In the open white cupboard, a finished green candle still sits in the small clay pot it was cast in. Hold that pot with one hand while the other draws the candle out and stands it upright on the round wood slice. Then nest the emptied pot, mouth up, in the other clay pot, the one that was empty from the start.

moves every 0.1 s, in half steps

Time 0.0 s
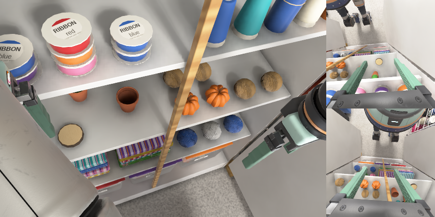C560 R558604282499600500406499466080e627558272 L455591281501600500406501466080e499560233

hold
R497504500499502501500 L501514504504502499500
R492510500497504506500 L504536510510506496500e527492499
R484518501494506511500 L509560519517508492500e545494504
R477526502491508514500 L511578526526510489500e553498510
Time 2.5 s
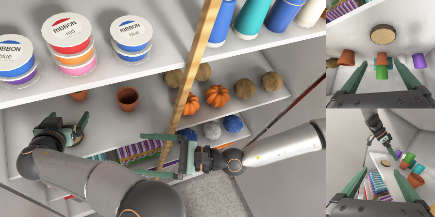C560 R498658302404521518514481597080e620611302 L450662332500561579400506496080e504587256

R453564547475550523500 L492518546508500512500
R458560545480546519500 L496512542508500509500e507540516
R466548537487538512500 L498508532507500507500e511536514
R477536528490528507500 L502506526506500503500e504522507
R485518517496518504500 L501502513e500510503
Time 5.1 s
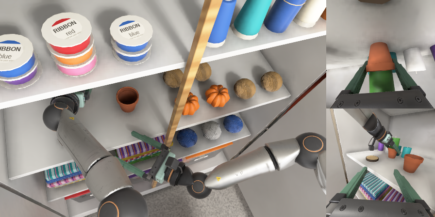C560 R489672313414514549550500587080e603633298 L449670364496556582400500495068e493618260

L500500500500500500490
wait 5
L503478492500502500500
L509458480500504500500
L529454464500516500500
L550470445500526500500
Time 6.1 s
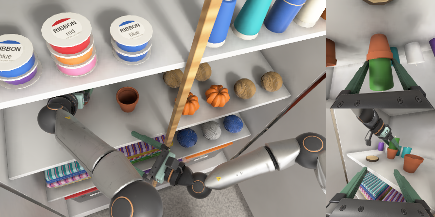C560 R489671313414514549550500587080e603633298 L453662358502556583400499503069e499610261

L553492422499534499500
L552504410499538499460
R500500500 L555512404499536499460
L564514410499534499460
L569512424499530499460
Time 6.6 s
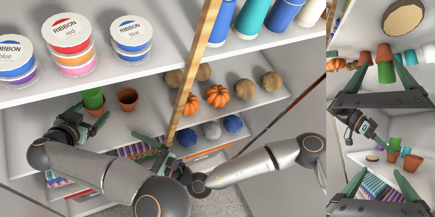C560 R489671313414514549550500587080e603633298 L468663335527556579406499533073e508599260

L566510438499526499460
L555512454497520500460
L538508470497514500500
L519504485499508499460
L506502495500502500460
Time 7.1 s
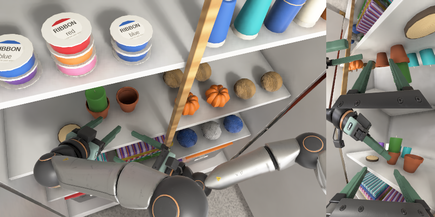C560 R489671313414514549550500587080e603633298 L478665326537556574411500545044e514596260

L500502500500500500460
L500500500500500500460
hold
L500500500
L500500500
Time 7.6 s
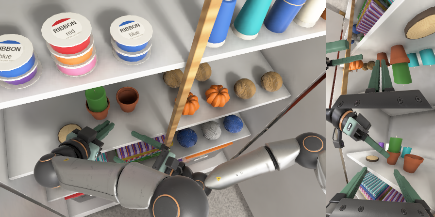C560 R489671313414514549550500587080e603633298 L478665326537556574411500545000e514596260

L500500500500500500540
L487502498500502500540
L470502498500506500540
L453504500500510500540
L445504505500512500540
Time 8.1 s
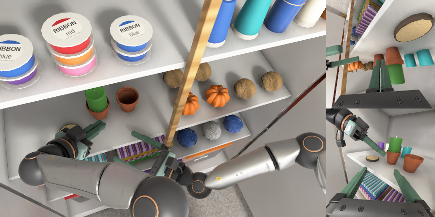C560 R489671313414514549550500587080e603633298 L471665326541556572413500550006e507598260

L444504514500512500540
L447504522500512500540
L458502523500510500540
L471502519500506500540
L486500511501502499540
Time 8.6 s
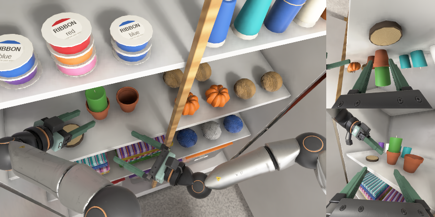C560 R489671313414514549550500587080e603633298 L460666331547556568418500557047e490607258

L494500505501500499533
hold
L500500500
hold
hold
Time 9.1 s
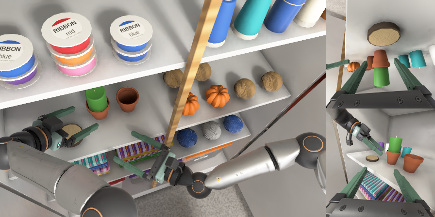C560 R489671313414514549550500587080e603633298 L460666331548556568418500557080e489607258

L510502510
L519506523500500503500
L529512536
L534512545
L533512546e513528507
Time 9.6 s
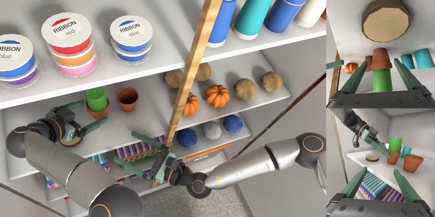C560 R489671313414514549550500587080e603633298 L465668338547556568418500558080e491610259

L530508543e510530507
L526506533
L519502526
L511502517
hold
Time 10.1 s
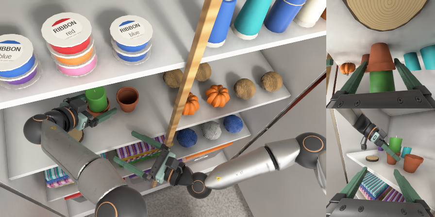C560 R489671313414514549550500587080e603633298 L471670347547556568418500558080e493615260

hold
L500500500500500500460
L500500500500500500460
L500500500500500500460
L500500500500500500460
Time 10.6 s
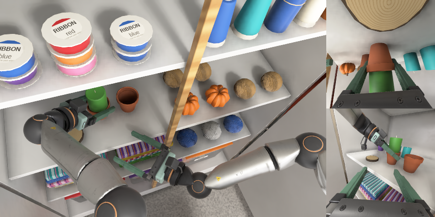C560 R489671313414514549550500587080e603633298 L471670347547556568418500557064e493615260

L500500500500500500490
L500500500500500500490
L500500500500500500490
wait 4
L500482489
L499468476500496497500
L510468458501492499500
L522482441500488500500
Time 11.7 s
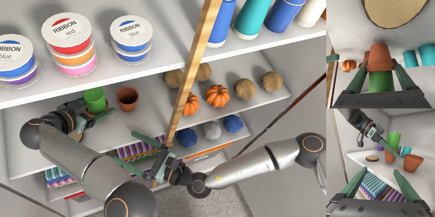C560 R489672313414514549550500587080e603633298 L472665342545556570416500555064e499608261

L529492434499488499500
L529496434499488499500
L523498446499490501500
L517498462499494501500
L509500480
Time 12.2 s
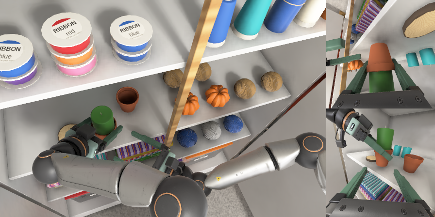C560 R489671313414514549550500587080e603633298 L478664327538556574411500546064e515599260

L503500494
L500498500500498500500
L500498500500498500500
hold
R499500501
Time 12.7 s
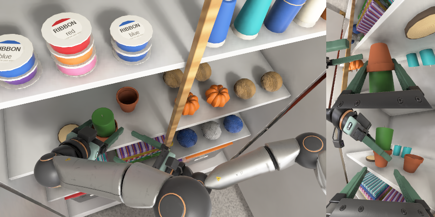C560 R489672313414514549550500587080e603633298 L478664326537556574411500545064e516599260

R484498509
R467494517
R453494525
R445496532
R445498532
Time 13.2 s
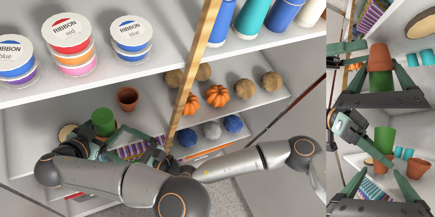C560 R479671318414514549550500587080e595634295 L478665326537556574411500545064e516599260

R448500530
R458498523
R470498517
R484500509
hold
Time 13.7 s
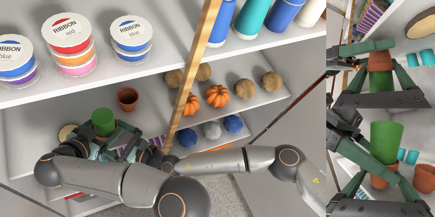C560 R469670324414514549550500587080e586636290 L478665326537556574411500545064e516599260

R500500500
R500500500500500500460
R500500500500500500460
R500500500500500500460
R500500500500500500460
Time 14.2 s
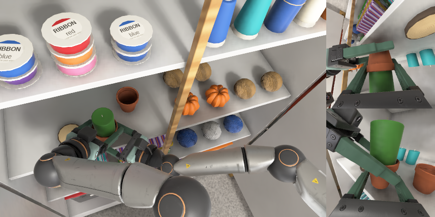C560 R469670324414514549550500587056e586636290 L478665326537556574411500545064e516599260

R501500499500500500460
R500500497500500500490
R500498500500500500490
R500498500500500500490
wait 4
L500500500500500500516
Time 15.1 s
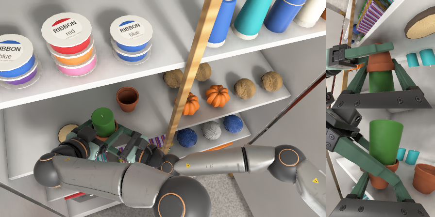C560 R469670324414514549550500587053e586636290 L478664326537556574411500545064e516599260

hold
R500500497
hold
R500498500
hold
L500494500e496490498
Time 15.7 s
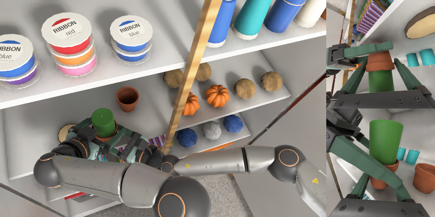C560 R469671324414514549550500587053e586636290 L478664326537556574411500545080e516599260

L500478500e497478494
L500462500e500472492
L501456499e503468489
L501456499e499464487
L500464500e496468487
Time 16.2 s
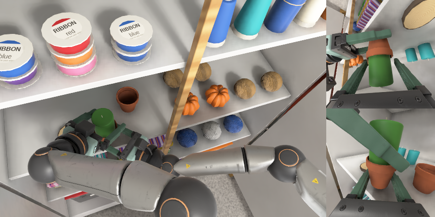C560 R469671324414514549550500587053e586636290 L478655326537556574411500545080e516591258

L500476500e497478491
hold
hold
L500500500500500500460
L500500500500500500460
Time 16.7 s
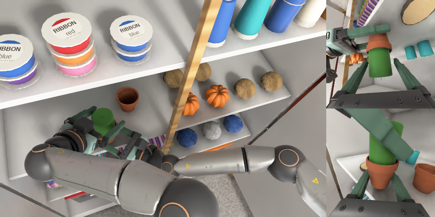C560 R469671324414514549550500587053e586636290 L478652326537556574411500545074e516588257

L500500500501500501460
L501500499501502501460
L501500499500500500460
L500500500500500500490
L500500500500500500490
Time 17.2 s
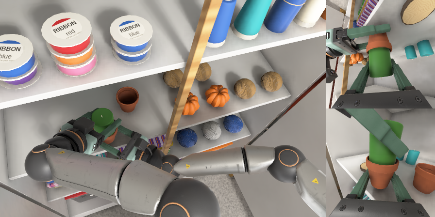C560 R469671324414514549550500587053e586636290 L478652326537556574411500545054e516588257

L500500500500500500490
hold
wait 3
L500476500e496480490
L500454500e493462481
L500446500e499464482
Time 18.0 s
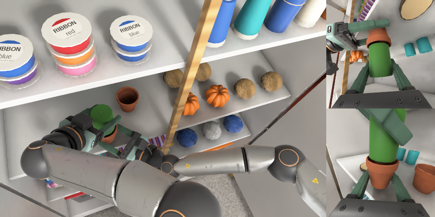C560 R469670324414514549550500587053e586636290 L478646326537556574411500545054e515584255

L500456500
L500476500
hold
L500498500
hold
L497498500500498500500
L484498501500492500500
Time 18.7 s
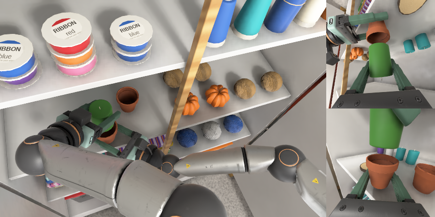C560 R469670324414514549550500587053e586636290 L478642326537556574410500545054e516581253

L470498501500486500500
L455500501500480500500
L443502504500472500500
L435506504500468500500
L432512504500466500500
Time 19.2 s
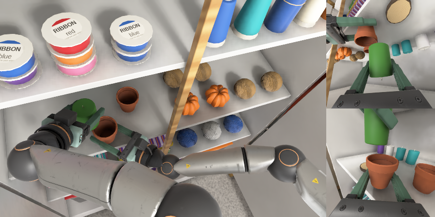C560 R469671324414514549550500587053e586636290 L467643327523556579404500528054e514582254

L429526504500466500500
L432540504500468500500
L446550501500476500500
L462554500501482501500
L479548501501488501500
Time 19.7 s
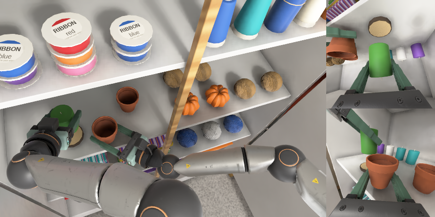C560 R469671324414514549550500587053e586636290 L450654328500556583400500500054e509588257

L492536500500494500500
L497518500
hold
hold
hold
hold
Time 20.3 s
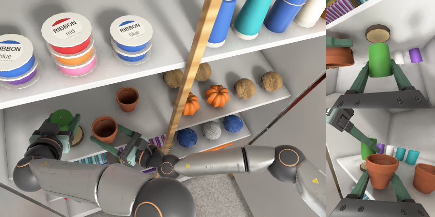C560 R469670324414514549550500587053e586636290 L448659328498556583400500497054e508591258

L501514499
L500528497
L499534499
L499528499
L501522499499500501500
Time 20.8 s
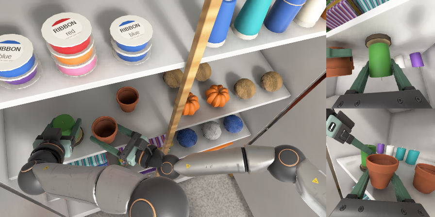C560 R469671324414514549550500587053e586636290 L448666327498556583400500497054e507594259

L500516500499500501526
L501508501
hold
L501502499
hold
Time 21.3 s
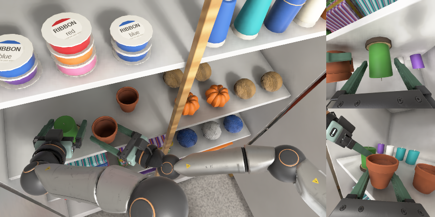C560 R469670324414514549550500587053e586636290 L448668327498557582400500497080e507596259

hold
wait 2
L501488483
L501474466
L503462451503502500500
L509458442503504500500
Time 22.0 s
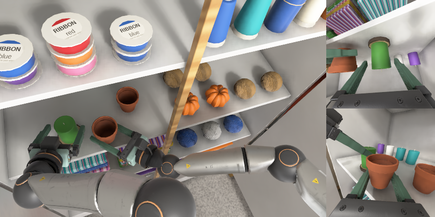C560 R469670324414514549550500587053e586636290 L449662319498556583400500498080e508592258

L527458441507512499500
L547464445510522499500e502464484
L559476458511528498500
L567486472513530496500
L566494485513528496500
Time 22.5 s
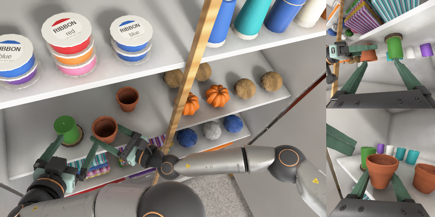C560 R469670324414514549550500587053e586636290 L463655308517547587402500519080e510584255

L557498493511524498500
L541502497507518499500
L530502499506514497500
L517500501
hold
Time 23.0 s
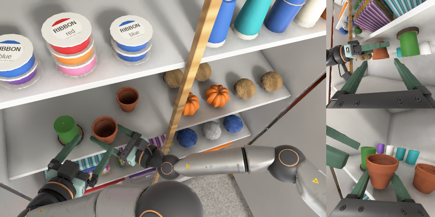C560 R469670324414514549550500587053e586636290 L471655307528542586405500531080e509585255

hold
hold
L505508517
L510516534499500501500
L517524547
L520524553
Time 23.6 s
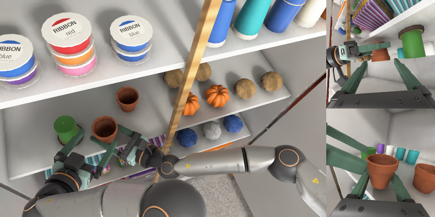C560 R469670324414514549550500587053e586636290 L473658314528543586405500531080e511587256

L517524553
L515522549
L513516537
L509512527
L504506513
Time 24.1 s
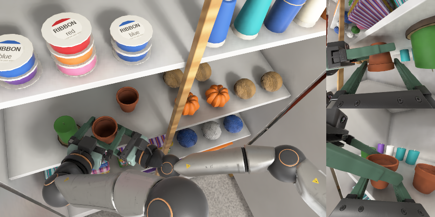C560 R469670324414514549550500587053e586636290 L477663325528543586405500531080e513592258

L501502504
hold
L500500500500500500460
L500500500500500500460
L499500499500500500460
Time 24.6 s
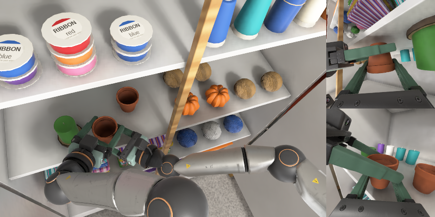C560 R469670324414514549550500587053e586636290 L477663326528543586405500531068e513592258

L500500500500500500460
L500500500500500500490
L500500500500500500490
L500500500500500500490
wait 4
R500500500500500500527
hold
hold
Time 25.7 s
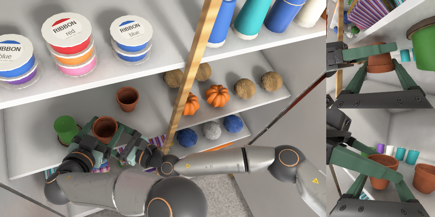C560 R469670324414514549550500587069e586636290 L477663326528543586405500531067e513592258

hold
hold
hold
R510500493 L501494499
R527500485 L500486497
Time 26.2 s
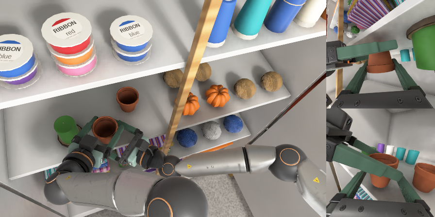C560 R470670323414514549550500587080e587635291 L477663326528543586405500531067e513592258

R546500476 L500478500
R559500466501500501500 L499472501
R563500462e552490526 L497464511503504500500
R560498465 L493456531504512499500
R543498476 L491452552504522499500
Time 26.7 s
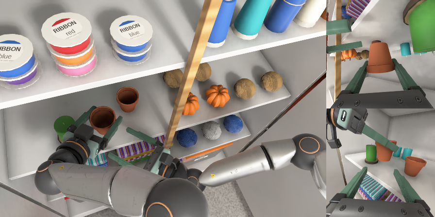C560 R486670314414514550550500587080e600633297 L477653330534541585407500537067e512589257

R520500489 L492452571504528499500
L510462575501524499500
L545480568499514501500
R500500500 L566496559497506503500
L568502552497506503500
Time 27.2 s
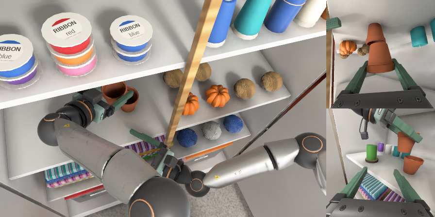C560 R487670314414514550550500587080e602633298 L486647348547542578415500552067e507594259

L551506540499506501500
L537506531500506500500
L523502519
L511500509
hold
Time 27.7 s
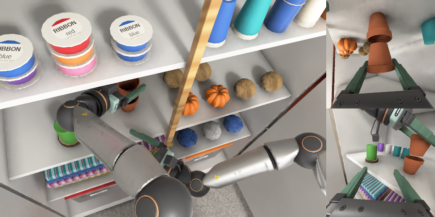C560 R487670314414514550550500587080e602633298 L493648354550542576416500555067e509598260

hold
hold
L497516503
L496530504
L494536503
L497532500
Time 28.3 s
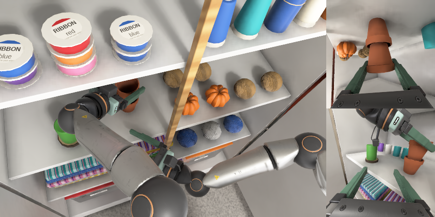C560 R487671314414514550550500587080e602633298 L493653355550542576416500555067e507601261

L500528500
L500526500
L500526500e501520504
L500522500e505524506
L501512499
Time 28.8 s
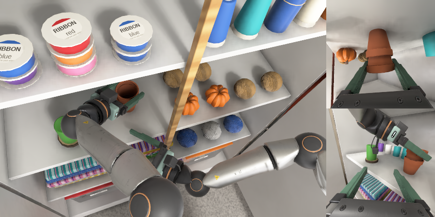C560 R487670314414514550550500587080e602633298 L492660355550542576416500555067e507606262

hold
hold
hold
L500510500497500500512
hold
hold
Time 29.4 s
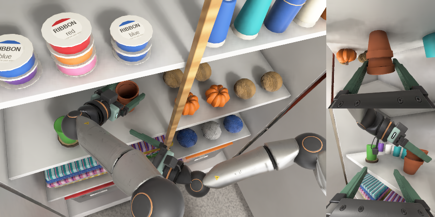C560 R487671314414514550550500587080e602633298 L492661355549542576416500555077e507607262

hold
L499498496
L489492483
L478484465
L470478454
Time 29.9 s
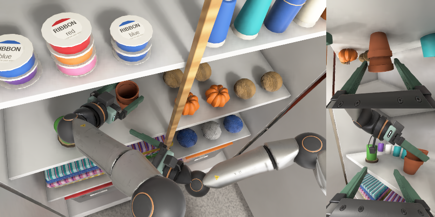C560 R487670314414514550550500587080e602633298 L490659351549542576416500554079e508604261

L469476447
L467470438500498500500
L467462432500496500500
L468460434500494500500
L474464440499494499500
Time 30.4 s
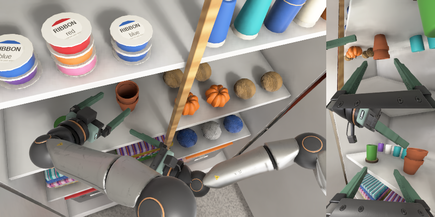C560 R487670314414514550550500587080e602633298 L481650334546542578414499552079e510593259

L479472451499496499500
L484480466500496500500
L491490484
hold
L500500500
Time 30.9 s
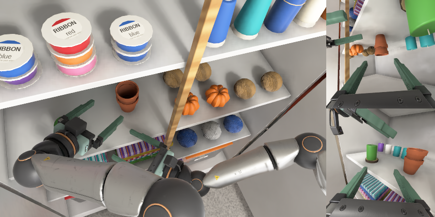C560 R487670314414514550550500587080e602633298 L477646327544542579413500549079e511589257

hold
hold
hold
hold
hold
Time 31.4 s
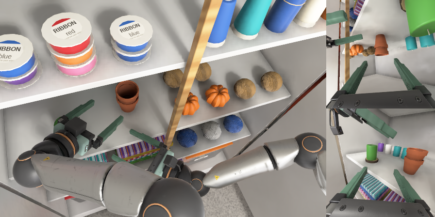C560 R487670314414514550550500587080e602633298 L477646327544542579413500549079e511589257

hold
hold
hold
hold
hold
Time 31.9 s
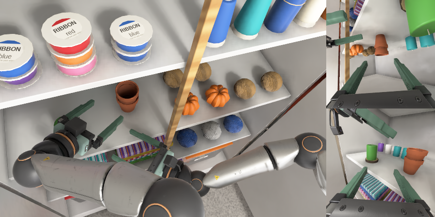C560 R487670314414514550550500587080e602633298 L477646327544542579413500549079e511589257

done
